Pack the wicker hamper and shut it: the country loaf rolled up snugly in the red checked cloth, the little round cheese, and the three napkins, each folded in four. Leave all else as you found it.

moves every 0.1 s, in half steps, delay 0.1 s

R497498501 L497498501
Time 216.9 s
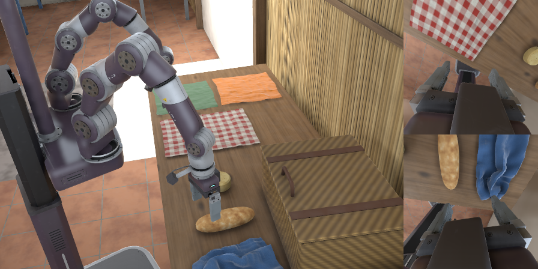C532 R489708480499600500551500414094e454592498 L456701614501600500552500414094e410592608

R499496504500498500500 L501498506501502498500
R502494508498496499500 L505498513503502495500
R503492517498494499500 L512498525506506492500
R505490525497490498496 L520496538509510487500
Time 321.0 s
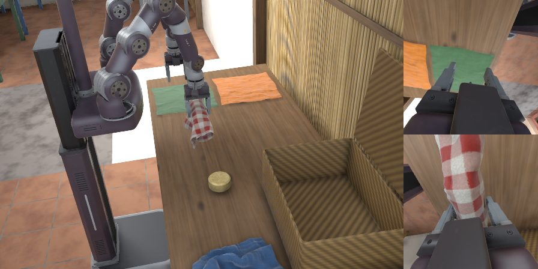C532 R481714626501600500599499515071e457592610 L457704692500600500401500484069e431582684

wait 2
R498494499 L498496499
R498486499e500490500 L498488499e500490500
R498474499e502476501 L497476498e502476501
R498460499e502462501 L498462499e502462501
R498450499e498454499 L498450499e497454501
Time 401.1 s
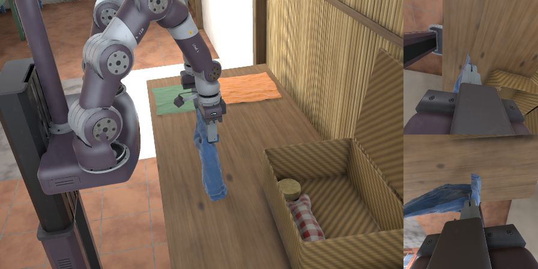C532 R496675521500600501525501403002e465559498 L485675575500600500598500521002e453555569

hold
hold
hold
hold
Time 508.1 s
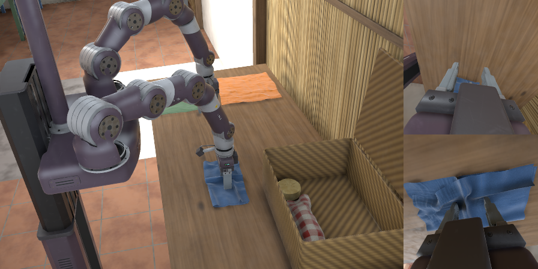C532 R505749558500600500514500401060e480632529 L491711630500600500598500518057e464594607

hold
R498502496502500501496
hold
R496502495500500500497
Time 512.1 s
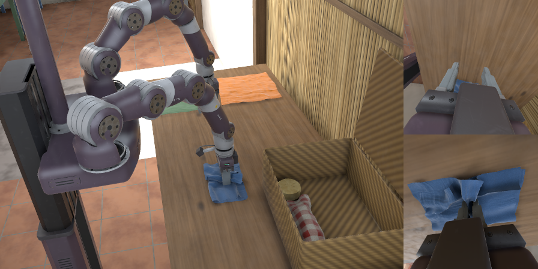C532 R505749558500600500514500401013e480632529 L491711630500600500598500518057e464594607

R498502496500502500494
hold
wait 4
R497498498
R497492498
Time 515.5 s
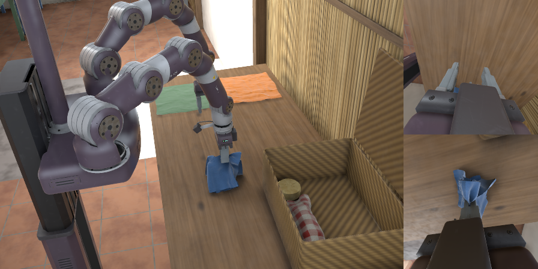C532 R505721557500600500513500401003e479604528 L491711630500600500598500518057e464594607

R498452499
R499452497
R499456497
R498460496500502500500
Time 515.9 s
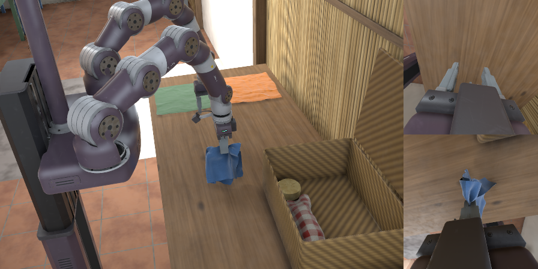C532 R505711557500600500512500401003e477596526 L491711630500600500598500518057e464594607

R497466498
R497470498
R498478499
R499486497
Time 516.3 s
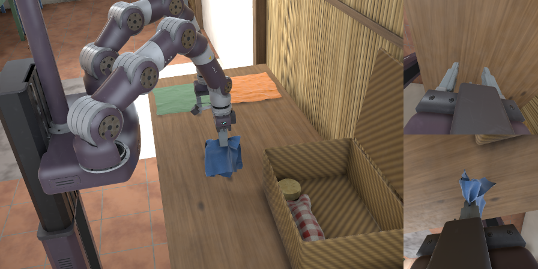C532 R505704557501600500511500401003e476591525 L491711630500600500598500518057e464594607

hold
hold
hold
hold
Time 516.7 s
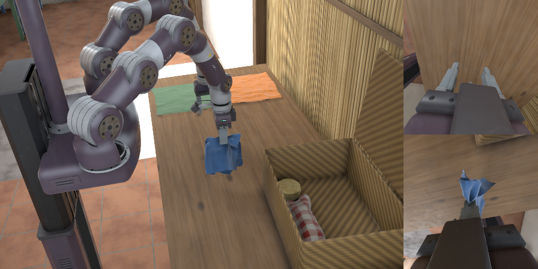C532 R505704557500600500511500401003e476590525 L491711630500600500598500518057e464594607

hold
hold
hold
hold
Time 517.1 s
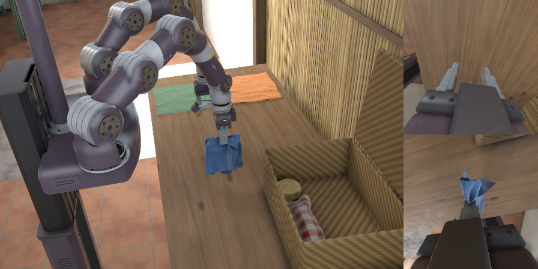C532 R505704557500600500511500401003e476590525 L491711630500600500598500518057e464594607

hold
hold
hold
hold
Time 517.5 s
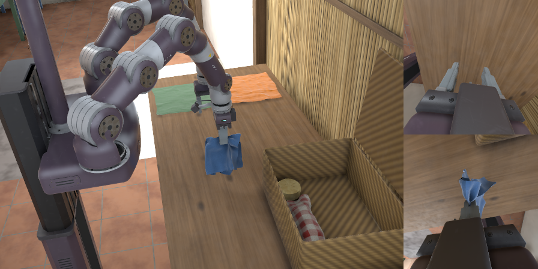C532 R505704557500600500511500401003e476590525 L491711630500600500598500518057e464594607

hold
hold
hold
hold
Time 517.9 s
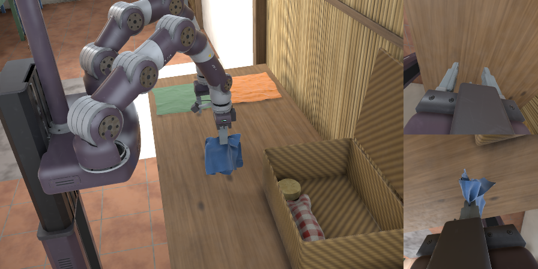C532 R505704557500600500511500401003e476590525 L491711630500600500598500518057e464594607

hold
R497490493
R498482489
R499472480
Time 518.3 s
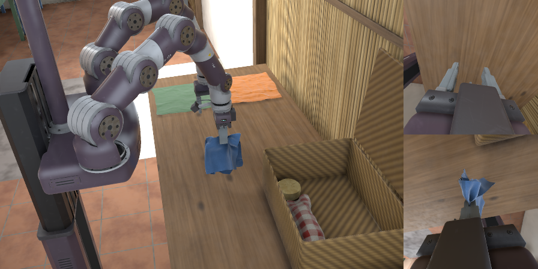C532 R505702557500600500511500401003e476590525 L491711630500600500598500518057e464594607

R502464472
R502454465
R502448462
R502448458
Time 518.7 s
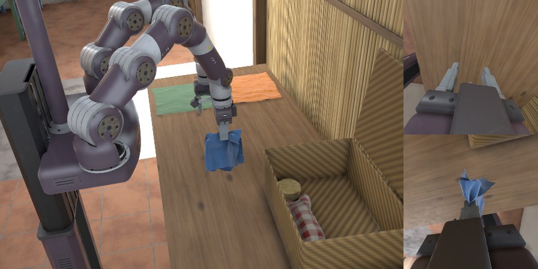C532 R505693550500600500511500401003e475580519 L491711630500600500598500518057e464594607

R502450455
R502454455
R502460455
R503470453
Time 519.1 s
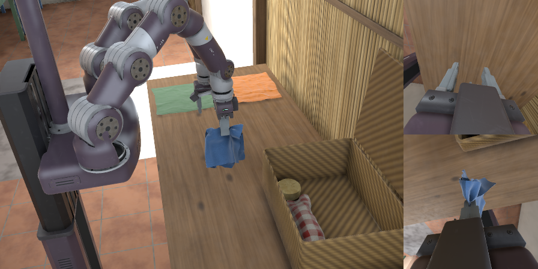C532 R506683541500600500511500401003e473571511 L491711630500600500598500518057e464594607

R503476453
R504478449
R504480442
R503482436
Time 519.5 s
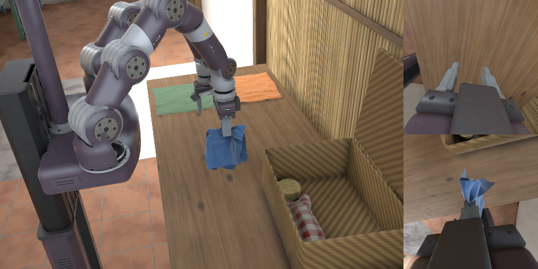C532 R507679532500600500511500401003e473567506 L491711630500600500598500518057e464594608

R503480432
R505480430
R506482431
R505484433
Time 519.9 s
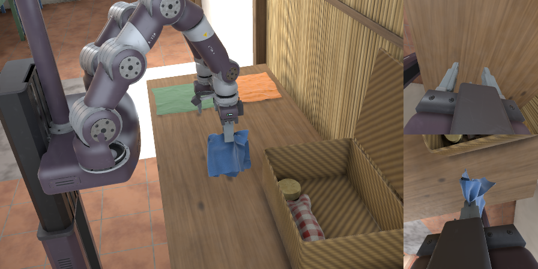C532 R509675516500600501511501401003e473561495 L491711630500600500598500518057e464594608

R506486436
R503488439
R503488443
R504490452
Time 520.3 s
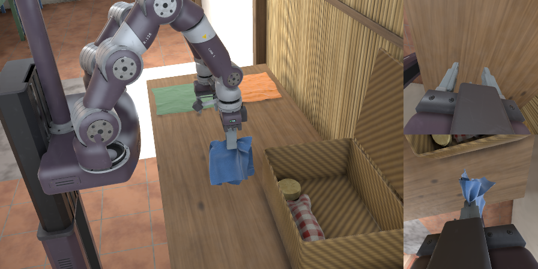C532 R510673505500600501511501401003e472558489 L491711630500600500598500518057e464594608

R503492461
R500494471
R500496483
R498498492
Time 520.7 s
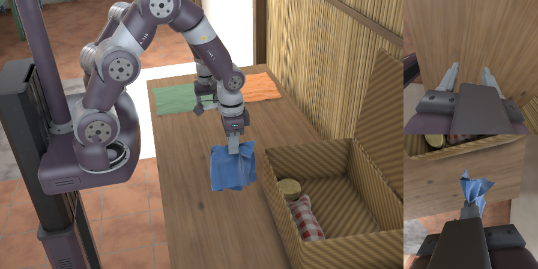C532 R511671497500600500511500401003e472557484 L491711630500600500598500518057e464594608

hold
hold
hold
B503502500
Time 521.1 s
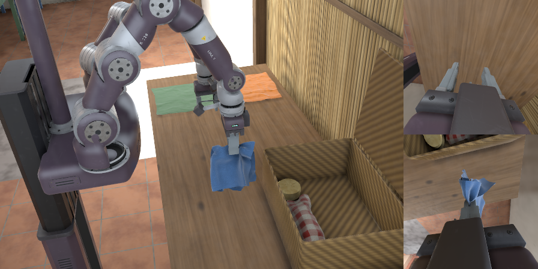C532 R511671497500600500511500401003e472557484 L491711630500600500598500518057e464594608

B510506500
B522512500
L505502503 B533518501
B543524501
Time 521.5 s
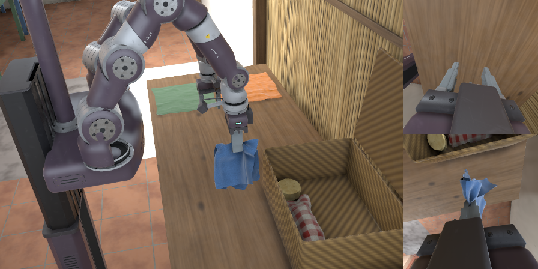C532 R515671500501600500511500401003e476557487 L496710634500600500598500518057e468594611

B550527501
B555530501
B556530501
B553529501
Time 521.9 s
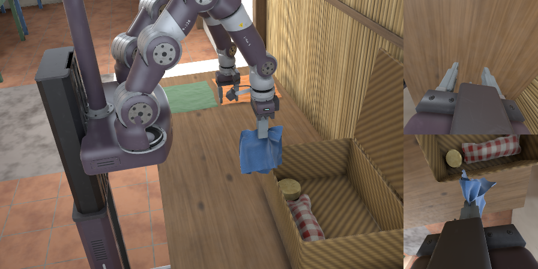C532 R539671520500600500511500401003e500557507 L519711653500600500598500519057e491594630

B550528501
B543524501
B534519501
R495496494 B524513501
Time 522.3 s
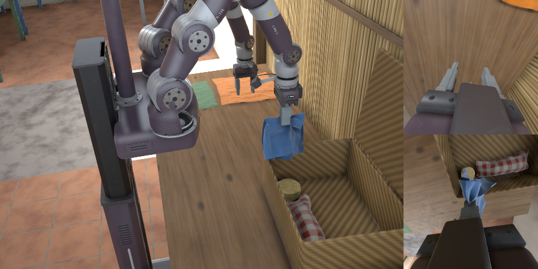C532 R556671535500600500512500401003e516557521 L535711668500600499598500519057e507593644

B513507500
hold
hold
hold
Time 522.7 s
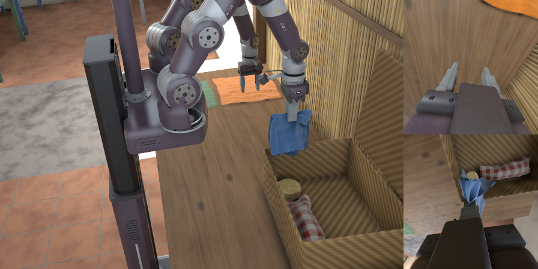C532 R558671536500600500512500401003e519556523 L538711670500600500598500519057e510593647

hold
hold
hold
hold
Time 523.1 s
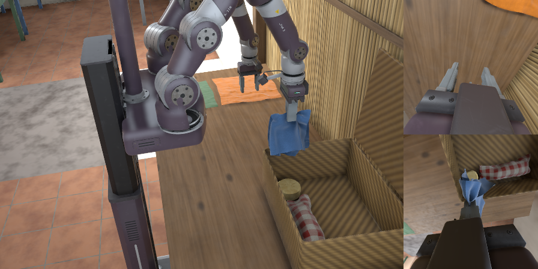C532 R559671537500600500512500401003e519557523 L538711670500600500598500519057e510594647

hold
hold
hold
hold
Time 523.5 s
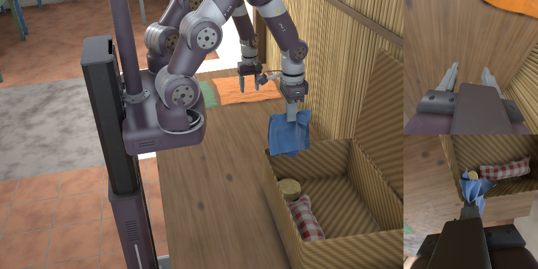C532 R558671536500600500512500401003e519557523 L537711669500600500598500519057e510594647

hold
hold
hold
hold
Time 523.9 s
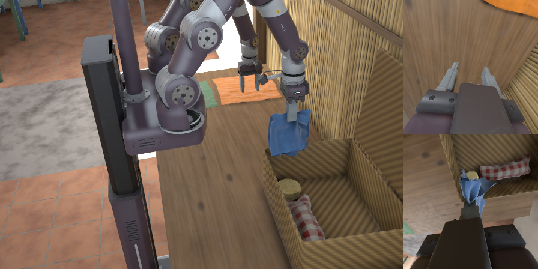C532 R558671536500600500512500401003e519557523 L538711670500600500598500519057e510594647

hold
hold
hold
hold
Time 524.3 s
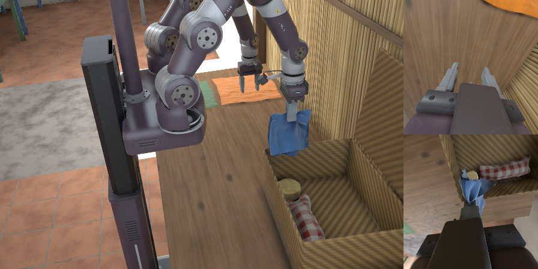C532 R558671536500600500512500401003e519557523 L537711670500600500598500519057e510594647

hold
hold
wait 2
R501500491
R504500483
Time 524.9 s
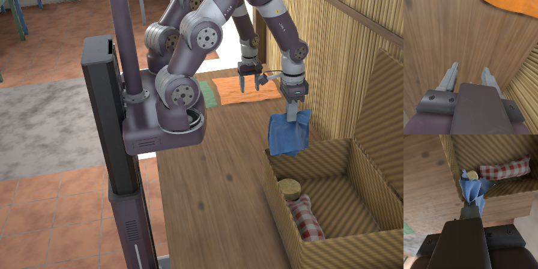C532 R558671536500600500512500401003e519557523 L537711670500600500598500519057e510594647

R509500472
R513502463
R519504452
R523504445
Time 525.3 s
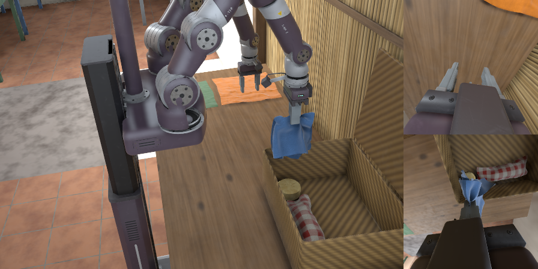C532 R561672530500600500512500401003e522558519 L537711670500600500598500519057e510594647

R527504441
R528506439
R528508439
R527508441498502499500
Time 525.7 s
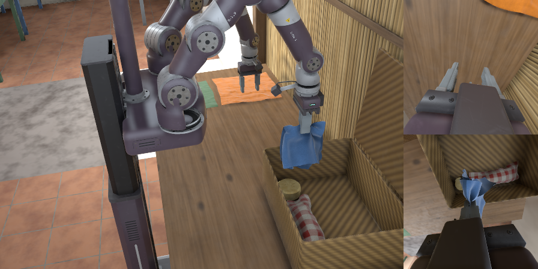C532 R567673518500600501512501401003e526560512 L537711670500600500598500519057e510594647

R528508446
R528506449
R529508452
R530512453
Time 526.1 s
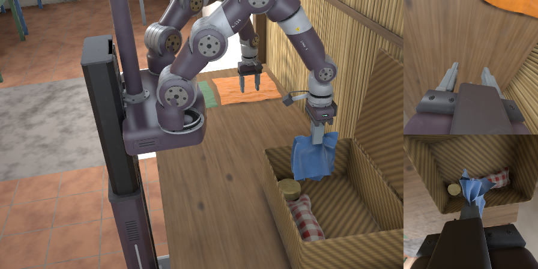C532 R574675506500600500511500401003e530564506 L537711669500600500598500519057e510594647

R534514455
R535516453
R536518455
R538520456
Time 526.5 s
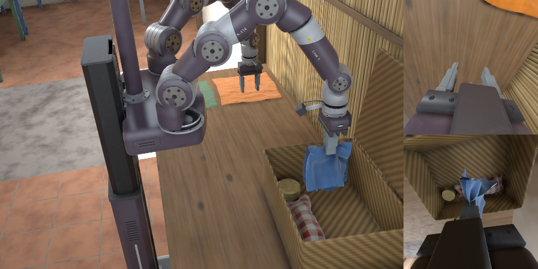C532 R582679497500600500511500401003e536570501 L538711669500600500598500519057e510594647

R536522459
R533522460
R532524461
R528526466
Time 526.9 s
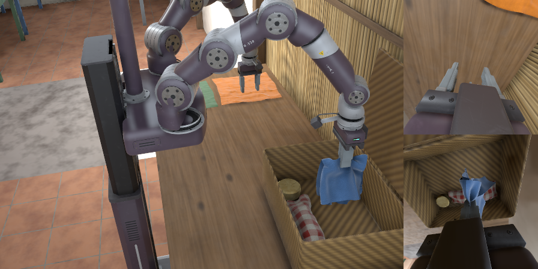C532 R589683489499600500511500401003e540576497 L538711669500600500598500519057e510594647

R523528470
R519530472
R518538474
R517546475497500498500
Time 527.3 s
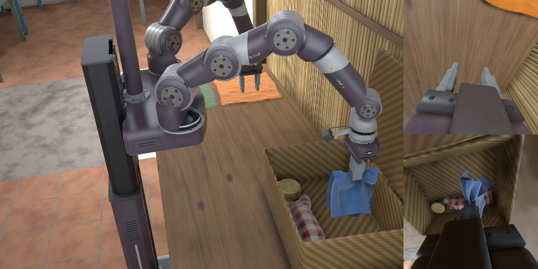C532 R595691481499600500511500401003e546587492 L538711669500600500598500519057e510594647

R514552476
R513554477496500499500
R512554479494500498500
R510548482494500498500
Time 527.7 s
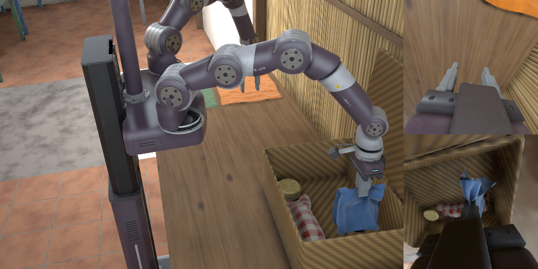C532 R599703476499600497511498401003e550599490 L538711669500600500598500519057e510594647

R506536487
R503522492
R501510496498500499500
hold
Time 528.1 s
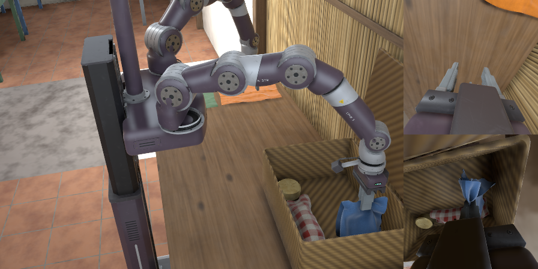C532 R600710474500600495511495401003e551604489 L538711669500600500598500519057e510594647

hold
hold
hold
hold
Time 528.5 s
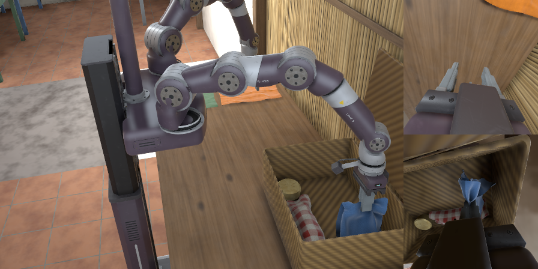C532 R601710474500600495511495401003e551604489 L538711669500600500598500519057e510594647

hold
R497504501498500499500
R498512503497500498500
R498520506496500499500
R498526506493500500500
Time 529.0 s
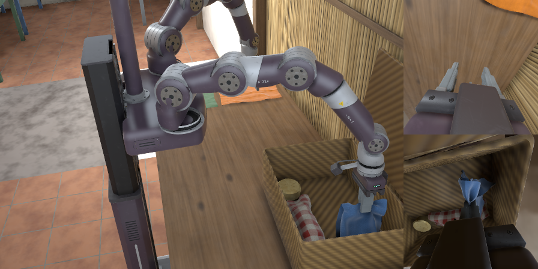C532 R600713475501600493511493401003e551606490 L537711669500600500598500519057e510594647

R499524509491500499500
R498520513491500499500
R496516517490500498500
R494514523490500498500
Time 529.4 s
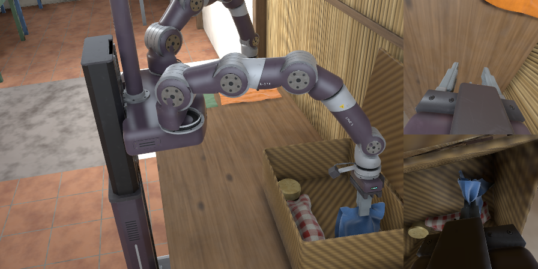C532 R600718477501599486511486402003e553609494 L538711669500600500598500519057e510594647

R495514525488500499500
R496514527487500498500
R497514525488500499500
R496514524490500498500
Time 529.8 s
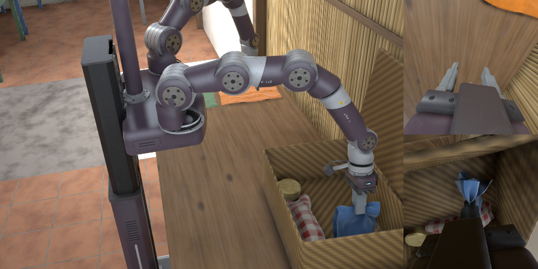C532 R600721483502597477511477403003e554611501 L538711669500600500598500519057e510594647

R495518521491500499500
R495518521491500499500
R495518521491500499500
R495518521491500499500
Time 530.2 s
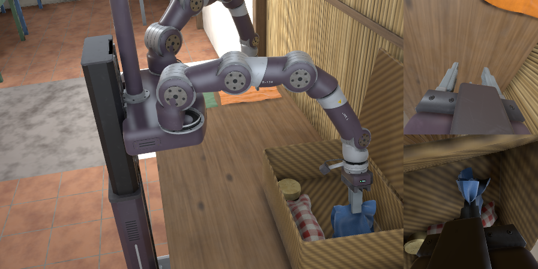C532 R599725488503596471510471405003e554615506 L538711669500600500598500519057e510594647

R495518521491500499500
R496520519491500499500
R496518519491500499500
R495518521491500499500
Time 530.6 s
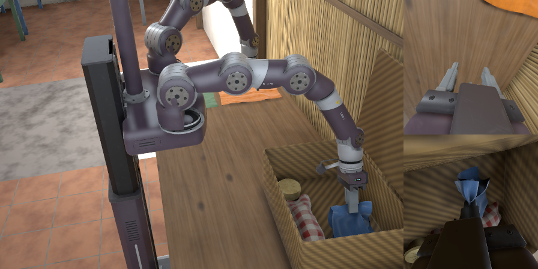C532 R599729492504594465510465407003e555619510 L538711669500600500598500519057e510594647

R495518521491500499500
R495520521491500499500
R496520519491500499500
R495520521491500499500
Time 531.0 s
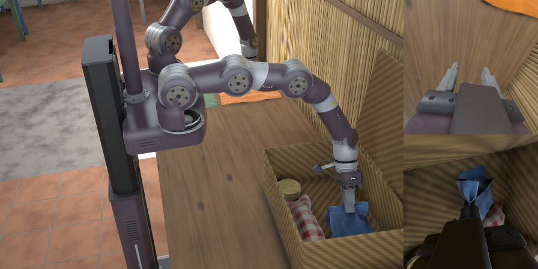C532 R598735497504591458510458410003e554626517 L537711670500600500598500519057e510594647

R496520519491500499500
R495518521491500499500
R495518521494498498500
R496516519494498498500
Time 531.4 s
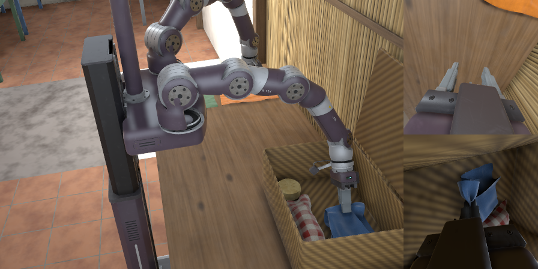C532 R598739502505588453510452413003e553633522 L538711670500600500598500519057e510594647

R496516519493500500500
R495516521493500500500
R495514518494500498500
R496510512
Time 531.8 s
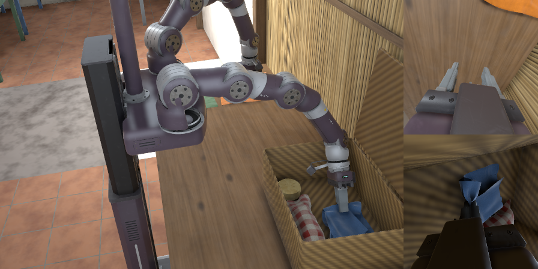C532 R597743506506585448509448415003e550640526 L538711670500600500598500519057e510594647

R498504506498500499500
R497500501
hold
hold
hold
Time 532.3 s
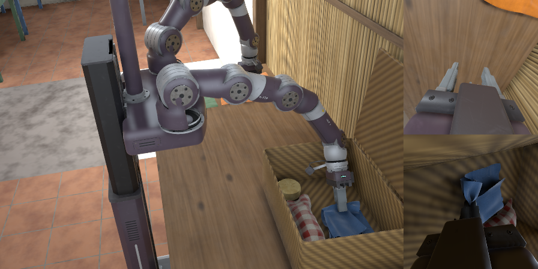C532 R597743507506585447509447416003e550641527 L537711670500600500598500519057e510594647

R498498499500500500504
hold
R498498499500500500510
hold
R498496499
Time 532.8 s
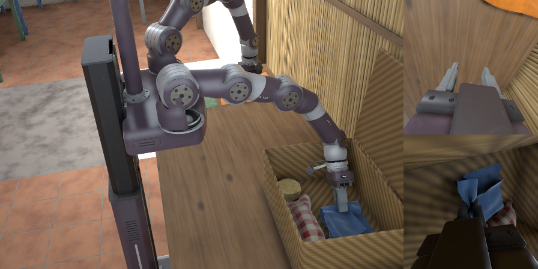C532 R597743507506585447509447416013e550641527 L537711670500600500598500519057e510594647

hold
R497498498500500500508
R496498499
R497496501500500500503
